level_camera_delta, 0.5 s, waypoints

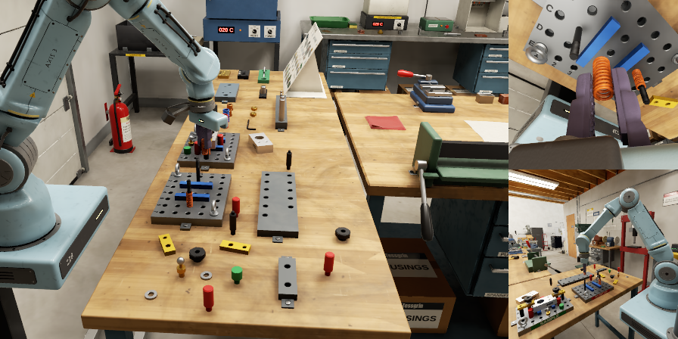R -127 461 1067, 0 100 1, 74 0 -67, 15. Base. Camera 600, 1 45 89, 100 -2 0

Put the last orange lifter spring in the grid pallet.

R478512518499500500495 B500501500
